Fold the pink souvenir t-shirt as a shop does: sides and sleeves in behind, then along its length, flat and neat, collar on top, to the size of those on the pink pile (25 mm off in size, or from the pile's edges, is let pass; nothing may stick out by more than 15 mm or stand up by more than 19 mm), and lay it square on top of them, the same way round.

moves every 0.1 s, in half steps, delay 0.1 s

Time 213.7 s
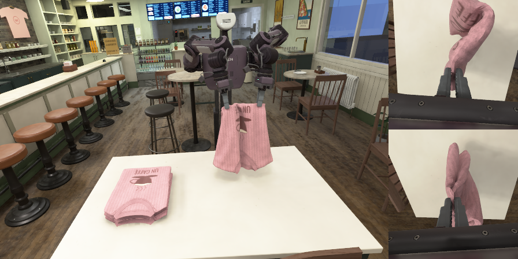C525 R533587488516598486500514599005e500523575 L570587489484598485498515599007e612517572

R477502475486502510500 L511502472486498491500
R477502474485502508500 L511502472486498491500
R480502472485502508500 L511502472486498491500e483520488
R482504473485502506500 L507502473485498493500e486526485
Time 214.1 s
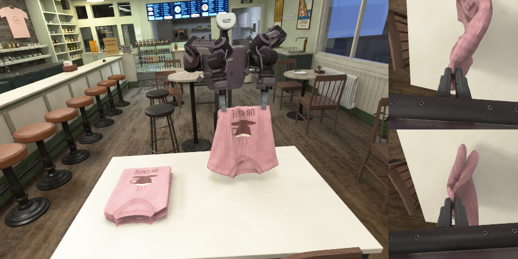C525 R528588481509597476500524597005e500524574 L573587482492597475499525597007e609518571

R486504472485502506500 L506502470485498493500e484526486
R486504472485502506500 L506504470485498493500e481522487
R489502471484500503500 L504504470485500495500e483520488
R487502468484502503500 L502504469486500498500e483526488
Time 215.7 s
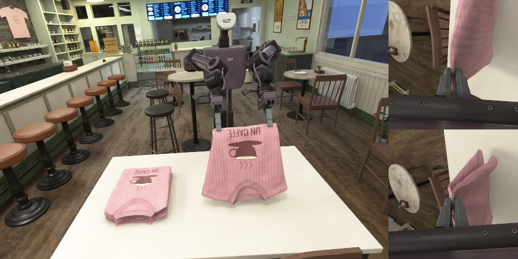C525 R520599455500582443502557582005e500539569 L572598454501582443502557582007e601535564

R470528541499508491500 L470516522499508491500
R473528537499508491500 L472512520499508491500
R475526536499510489500 L474508521499510491500
R478522535499510489500 L477506520499510491500
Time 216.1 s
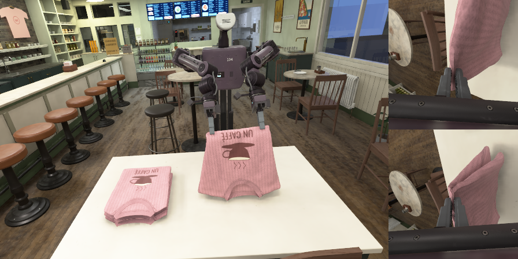C525 R513606462502581442511557581004e482537570 L565601458503582442511557581007e600535564

R478520535499510491500 L475506519499510489500
R478520535499510491500 L473504518499510489500
R478520535499508489500 L473500518499510491500
R479518533499508491500 L475500519499508491500
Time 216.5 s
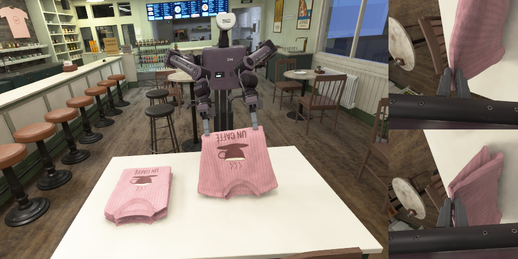C525 R508611469504581441522557579004e469537573 L559603461505581442522556580007e597534564

R481514532499508491500 L479500518499508491500
R484512529499508491500 L480500517498508493500
R488510523500508494500 L485498514497506495500
R491508520499506496500 L487498513497506495500
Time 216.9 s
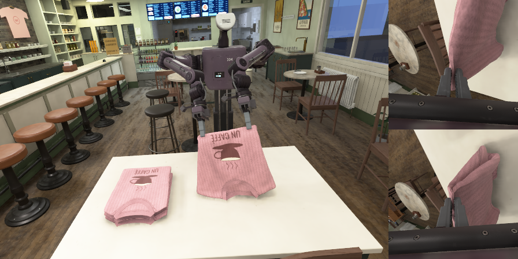C525 R504615475506580440530556577004e459539577 L553603464506580440530556578007e594533565

R492506516499504496500 L491498510499504496500
R493504515499504497500e495500503 L492498510499504496500
R496502511499504497500 L495500509
R499500508 L500498506
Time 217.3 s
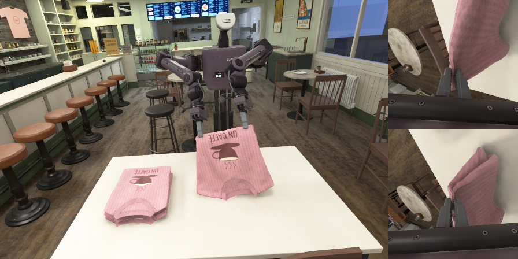C525 R502616478506580440534555576004e456539579 L550603465507579439534555576007e592532566

R500500506 L502498507
L503498505
hold
hold
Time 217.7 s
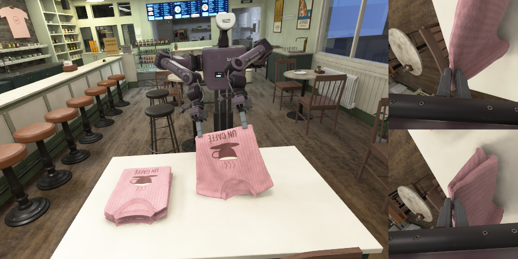C525 R501617478506579440535555576004e455539579 L550603465507579439534555576007e591532566

hold
hold
R504496501 L505498504
R506496500 L507498504
L507498504
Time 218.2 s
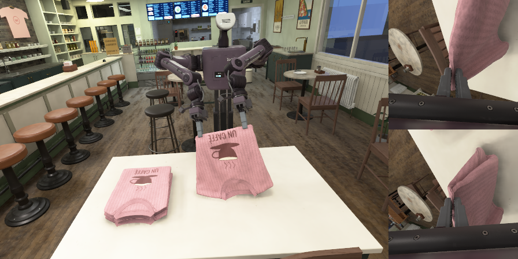C525 R502616478506579440535555576004e455539579 L550603465507579440534555576007e591532566

hold
R501496503
hold
hold
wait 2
